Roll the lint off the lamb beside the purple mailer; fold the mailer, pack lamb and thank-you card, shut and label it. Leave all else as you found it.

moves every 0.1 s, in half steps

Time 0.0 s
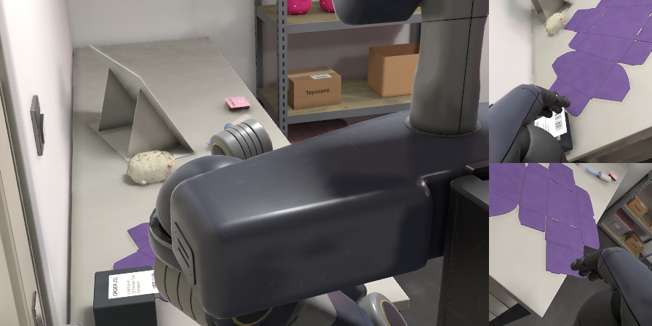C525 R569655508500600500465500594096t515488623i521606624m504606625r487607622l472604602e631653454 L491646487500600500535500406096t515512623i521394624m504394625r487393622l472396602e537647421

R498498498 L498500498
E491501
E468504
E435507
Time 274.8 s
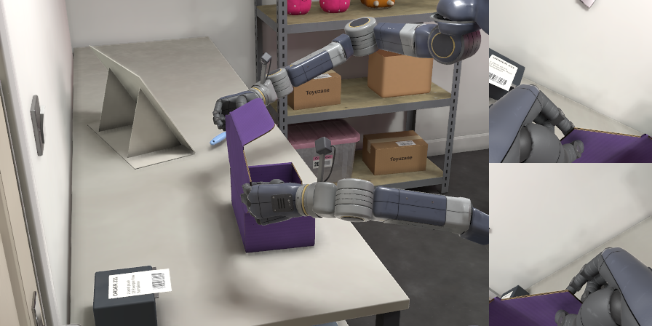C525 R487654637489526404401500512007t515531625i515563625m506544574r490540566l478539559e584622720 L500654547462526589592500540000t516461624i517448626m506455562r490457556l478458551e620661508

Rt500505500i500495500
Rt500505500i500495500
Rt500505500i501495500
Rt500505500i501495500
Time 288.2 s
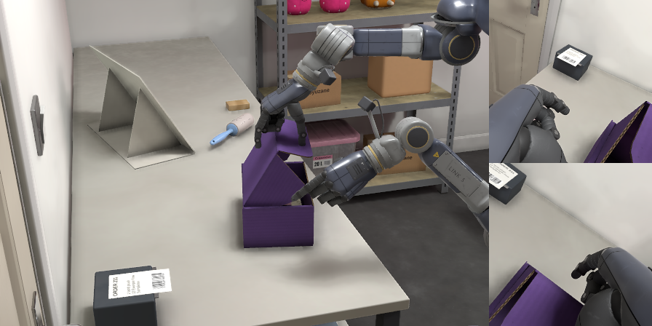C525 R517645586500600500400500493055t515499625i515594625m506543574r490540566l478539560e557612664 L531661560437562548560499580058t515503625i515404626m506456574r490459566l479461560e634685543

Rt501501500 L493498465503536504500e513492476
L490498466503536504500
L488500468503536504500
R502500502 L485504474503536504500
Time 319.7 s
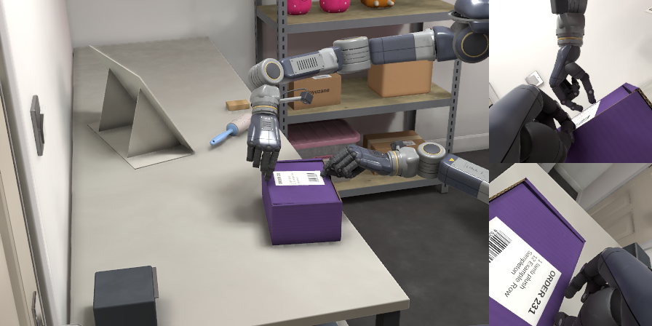C525 R510673604485599498509500400011t513527624i516563624m507543574r491540565l478539559e569625680 L548679607421561493561579507000t517438611i515432627m506456574r490460566l479461560e660687560

R532510501i499512503 Lt504567513
R536510503i499510502 Lt505568513i500505499
R534512505t504498500i500507501e509502531 Lt506568513
R540514502t502500500e509502529 Lt507567513
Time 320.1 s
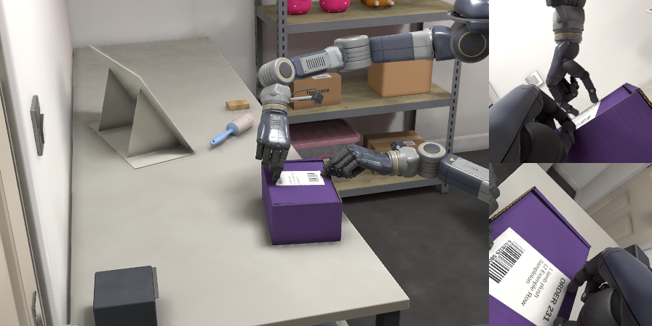C525 R515673605482598498507499400022t514523624i514574626m506544575r490540566l478539559e570626687 L548679607421561493561579507000t517439612i515433626m507456574r490460566l478461560e661687561

R492504499500498498500t501501500 L494504501500500500500t508566513
Rt503501500i502499500 L496502500t509566513
Ri501498500 Lt508558508
Rt500502500 Lt506552505i500501500
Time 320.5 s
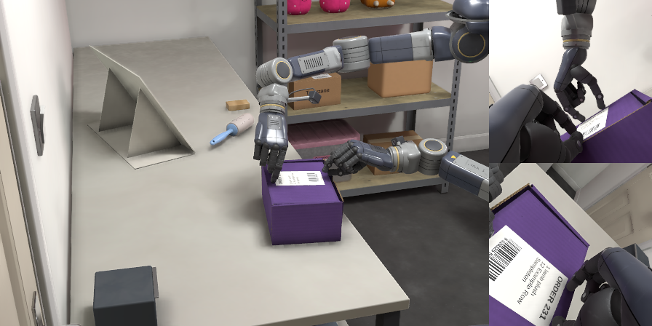C525 R514673605483599498508499400021t516523624i515574626m506544575r490540566l478539559e570626686 L548675606420559493559581508000t521453620i515437626m507456574r490460566l479461560e662687561

Rt500502500i501497499 Lt505551505
Rt500502500i501496499 L499532512t503551505
R500500500502500496500t500502500 L511528511t502550505
R500496500503502494500t500502500i499498500 L523526512499502492500t502550505
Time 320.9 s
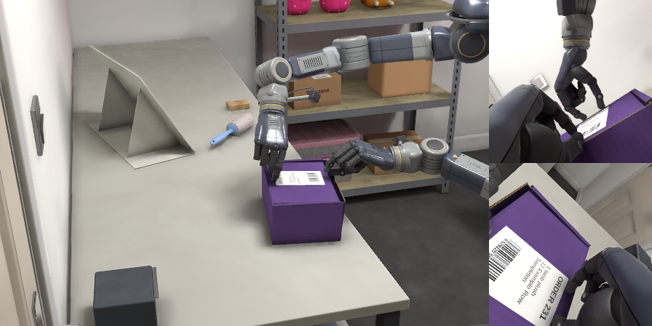C525 R514672605485599499508500400019t517524625i516570625m506544575r490540566l478539559e570625686 L550675606420560492559580508000t522454620i515437626m507456574r490460566l479461560e663687562

R506496501 L535532511498506484500t501550505
R514504503500500498500t497502500i499499500 L545540510496510476500t499550505
R513512507t496501500 L539558510499508472500t497551505e556482527
R512518505 L523572508501504474500t496554506e530488519
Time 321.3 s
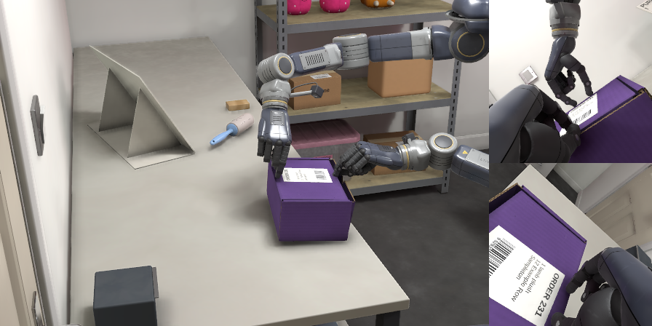C525 R517670605487599499507500400016t518526624i515570625m506544575r490540566l478539559e570624687 L555678606428569495569573505000t523443614i515436626m507456574r490460566l479461560e673684566

R506528503t495500500 L507578509500502478500t494559509
R500534504t494500500 L497582508498502480500t493562512
R496500498t495499500 L498502498500500500500t492563512i500504499e502500500
R496492498i500499501 Lt492565513i501507499
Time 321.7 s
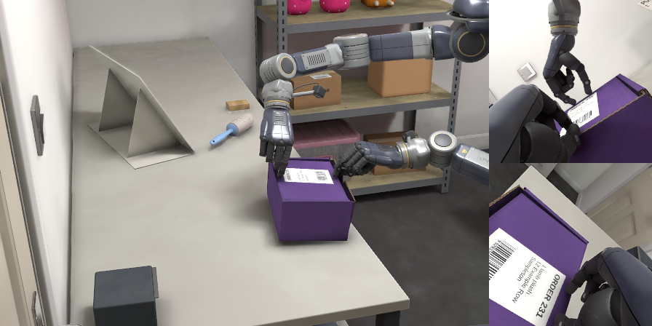C525 R517671605487599499507500400015t514526624i515569625m506544575r491540566l478539559e570624687 L555678606428570495569572507000t523445615i515435626m507456574r490460566l479461560e672684567

R496500500500500500500t498498501 Lt491558509
Lt490551506i500501500
Rt500498500 Li500499500
hold
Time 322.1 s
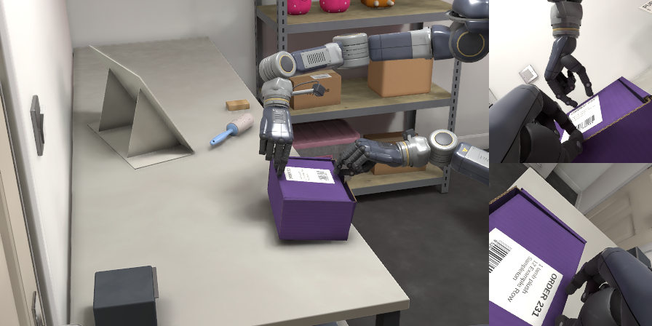C525 R517670605487599499507499400015t513526625i515568626m506544575r491540566l478539559e570624687 L555676606427568496568573507000t522453618i515438625m507456574r490460566l479461560e672684567

R498510500t501497500 L502526498t488550506
R498508502i499502500 L498526498t487550506
R500504504502500502500t502498500 L494524497t486549506
R504506504 L488524495
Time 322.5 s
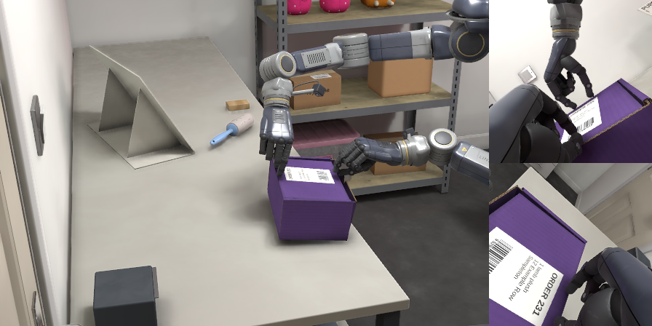C525 R517670605486599498508500400019t514523624i515569626m506544575r491540566l478539559e570624688 L555675607427569497568573506000t519455620i515438625m507456574r490460566l479461560e671685566

R510514501t502500500 L483524492t487548504
R512524499t501501500 L479526490t487546504
R510526499 L479528490t487545503
R506524499502500500500t500501500 L481530490t487544503
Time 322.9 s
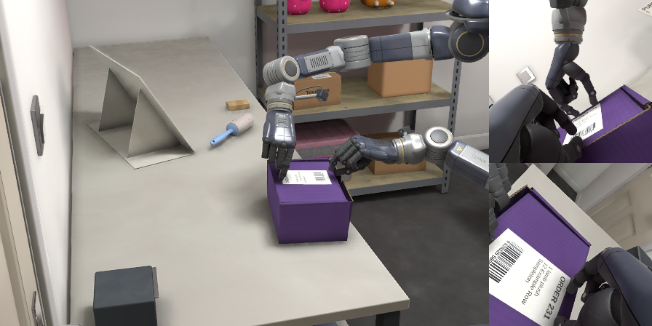C525 R519672606485599498507499400018t514524624i514570626m506544575r490540566l478539559e571626689 L552674607427569497569573506000t518458621i515438625m507456574r490460566l479461560e666686564

R508524497 L483532490t487544503
R504522496i501499499 L483532490
R498520498t502501500 L479532490t487544503
R486520497 L471532487
